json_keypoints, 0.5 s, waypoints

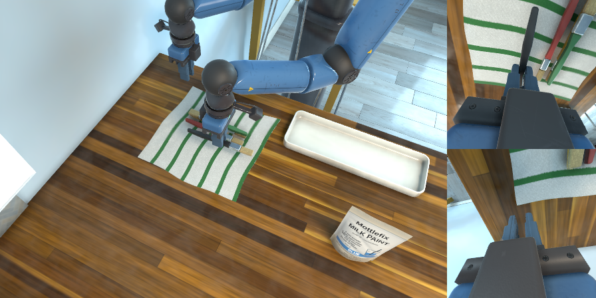R 290 -239 59, 0 0 -100, 98 17 0, 17. L 431 -5 68, 1 0 -100, -97 -23 -1, 12. Base. Camera 835 305 797, -44 -33 -84, -60 80 1
{"right": {"points": [289.3, -239.7, 178.6, 271.3, -242.6, 58.6, 307.7, -236.2, 58.7]}, "left": {"points": [430.2, -5.7, 188.4, 415.5, -9.1, 68.3, 446.5, -1.8, 68.5]}, "base": [0.0, 0.0, 0.000]}

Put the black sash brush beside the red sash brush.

{"right": {"points": [290.1, -238.8, 178.3, 272.0, -242.2, 58.3, 308.4, -235.9, 58.3]}, "left": {"points": [383.7, -61.7, 161.7, 373.7, -63.5, 41.7, 393.4, -60.1, 41.7]}, "base": [0.0, -0.1, -0.001]}
